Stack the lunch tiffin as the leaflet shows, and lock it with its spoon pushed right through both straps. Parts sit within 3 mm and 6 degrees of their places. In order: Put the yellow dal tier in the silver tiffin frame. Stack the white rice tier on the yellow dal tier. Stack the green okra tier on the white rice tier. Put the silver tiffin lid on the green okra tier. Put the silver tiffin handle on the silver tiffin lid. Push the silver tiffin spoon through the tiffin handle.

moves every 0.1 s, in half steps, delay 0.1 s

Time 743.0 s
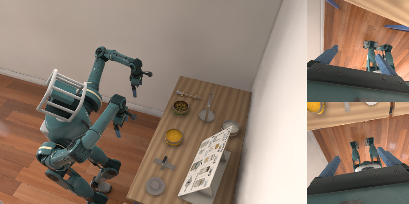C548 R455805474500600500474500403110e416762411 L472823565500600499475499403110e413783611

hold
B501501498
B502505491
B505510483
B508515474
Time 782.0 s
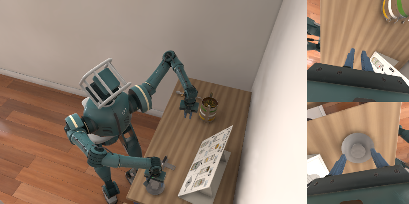C548 R499877427500600500406500534072e430792421 L552844525500600500597500474020e524780595

R500530500
R500514500
hold
hold
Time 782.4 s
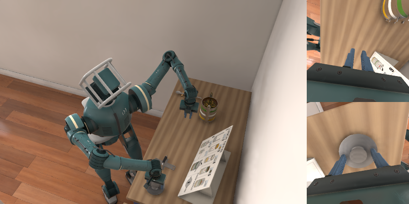C548 R499881427500600500406500534072e431795420 L552844525500600500597500474020e524780595

R500500500500500500460
R500500500500500500460
R500500500500500500460
R500500500500500500460
R500500500500500500460
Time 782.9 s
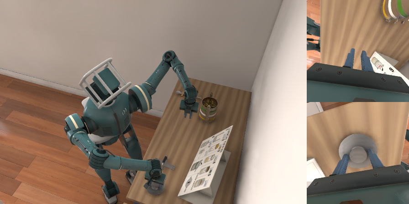C548 R499881427500600500406500534048e431795420 L552844525500600500597500474020e524780595

R500500500500500500490
R500500500500500500490
R500500500500500500490
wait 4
R500490500
R500476500
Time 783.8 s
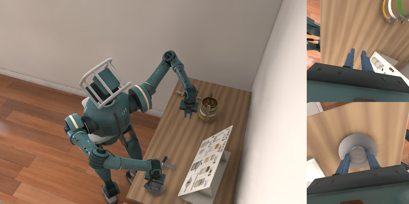C548 R499881427500600500406500534046e430794420 L552844525500600500597500474020e524780595

R500452498500502500500e491470506
R499428496e485458509
R499410496500504500500e481456507
R499404496500506500500e481456509
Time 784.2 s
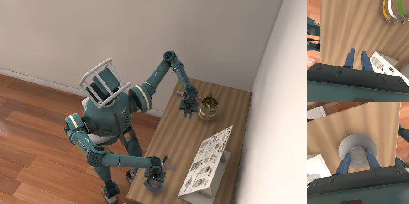C548 R499869426500600500406500535046e427786422 L552844525500600500597500474020e524780595

R499400494e482458511
R499400492500504500500e484462513
R498400490502506500500e486464514
R498402488e490466516
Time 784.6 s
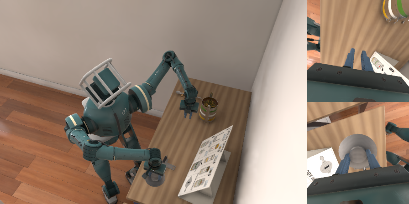C548 R499847425500600500408500539046e424777425 L552844525500600500597500474020e524780595

R498406486500504502500
R498414486498504502500
R498436490500504500500
R499460494
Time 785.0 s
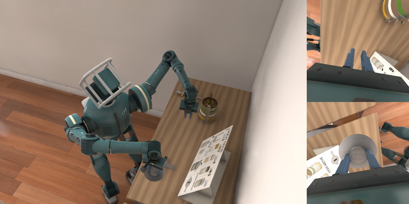C548 R498826422500600500409500542046e423772428 L552844525500600500597500474020e524780595

R499480496
hold
hold
hold
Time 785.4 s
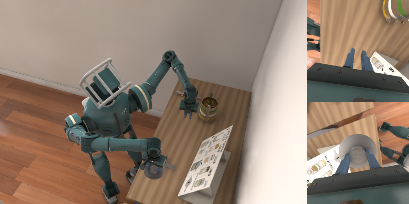C548 R498823421500600500410500543046e423772428 L552844525500600500597500474020e524780595

B500501502
B500504508
B501509516
B502513524
B502518532
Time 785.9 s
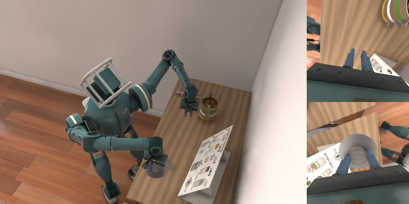C548 R504823425500600500408500540046e431772430 L554844530500600500597500477020e524780601

B502522539
B502525546
B502528552
B502531557
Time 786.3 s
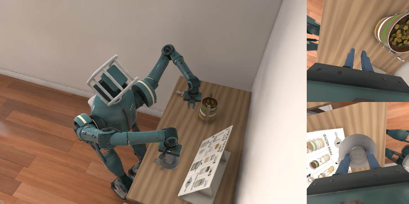C548 R524823441500600500404500527046e453772437 L560844552500600500600500490020e521780620

B503533561
B503535564
B502536566
B502536567
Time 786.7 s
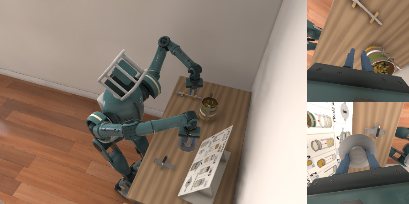C548 R548823465500600500401499511046e474772448 L565844581500600500600500507020e516780638

B502536567
B502536566
B502535564
B503534562
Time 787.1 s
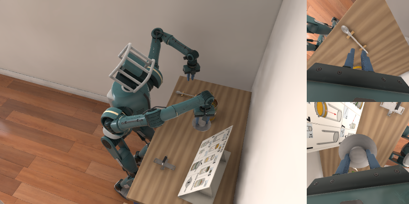C548 R572823505499600500401499488046e508772475 L562844622500600500595500530020e499780669

B503531558
B502528552
B502525546
B502522540
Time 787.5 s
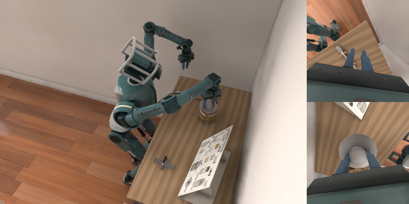C548 R584823535499600500404499472046e522772491 L555844648500600500590500544020e488780682

B502518533
B501514526
B501509518
B501505509
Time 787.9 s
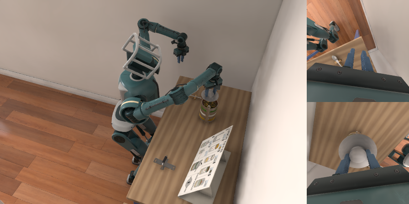C548 R588823556500600500407499462046e532772506 L548844666500600500584500553020e478780692

hold
hold
hold
hold
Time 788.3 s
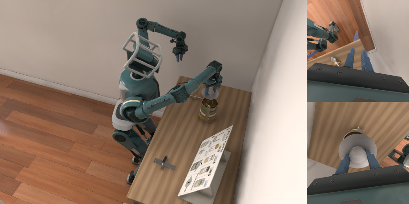C548 R589823559500600500408500461046e534772508 L547844668500600500584500555020e476780694

hold
R504508501500502500500
R509520503
R513534506500504500500
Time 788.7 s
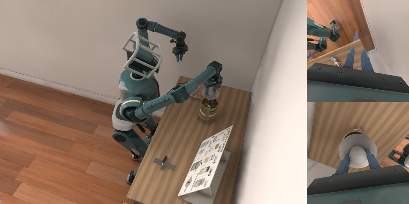C548 R590825559499600500408500462046e534773508 L547844668500600500584500555020e476780694

R515540506500506500500
R511538504
R507534503
R502540502
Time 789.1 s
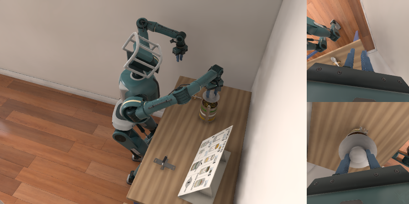C548 R592833560499600500407499464046e537777509 L547844668500600500584500555020e476780694

R500548500
R500550498500502500500
R500548500
R500534500
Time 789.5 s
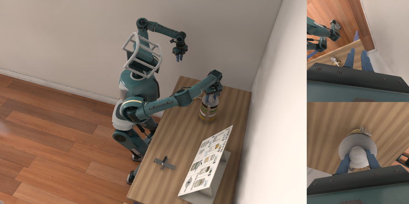C548 R592844560499600500406500465046e539781508 L547844668500600500584500555020e476780694

R500520500
hold
hold
R500502500500500500517
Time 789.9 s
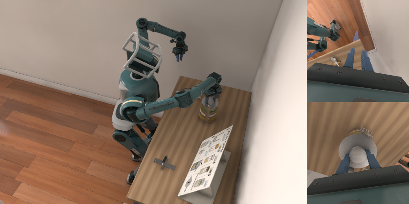C548 R592847560500600500406500465046e539782507 L547844668500600500584500555020e476780694

hold
R500500500
hold
hold
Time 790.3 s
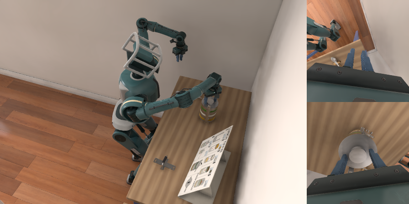C548 R592847560500600500406500465063e539782507 L547844668500600500584500555020e476780694

hold
R500492500
R500482500
R500466498e491482506
R499454494500504500500
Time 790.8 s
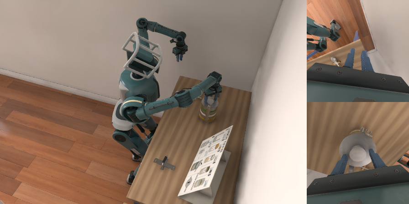C548 R592844560500600500406500465063e539781507 L547844668500600500584500555020e476780694

R497448480500510500500
R496448462500516500478
R493464442500520500500
R493482432500520500500
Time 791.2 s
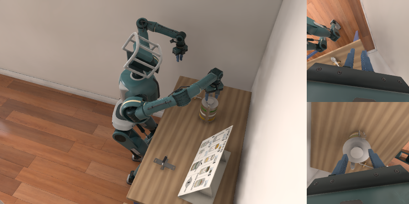C548 R592833554500600500404500474056e536776505 L547844668500600500584500555020e476780694

R494496442500514502500
R496504462500508502500
R497504484500504500500
R499502496
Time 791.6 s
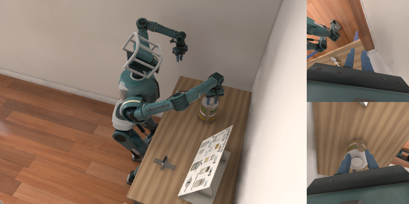C548 R590833543500600500401500483041e533774495 L547844668500600500584500555020e476780694

hold
hold
B499499499
B495496493
B488490481
